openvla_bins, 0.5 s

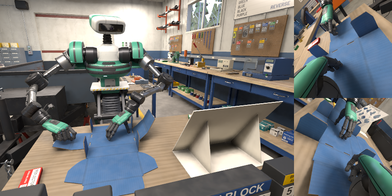R -404 221 805, 15 95 28, 98 -12 -14, 29, tips 16 17 107, 16 78 107, 6 44 74, -10 40 66, -22 39 60. L -153 195 873, -3 96 26, 87 -11 49, 96, tips 15 12 123, 21 -106 124, 4 -106 125, -12 -107 122, -28 -103 103. Base. Camera 1252, 0 -96 -29

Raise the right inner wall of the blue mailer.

148 92 122 128 128 128 77 128 128 128 128 128 128 128 128 128 128 128 128 128 128 128 128 128 128 128 128 128 255 128 128 128 128 128 128 128 128 128 128 128 128 128 128 128 128 128 128
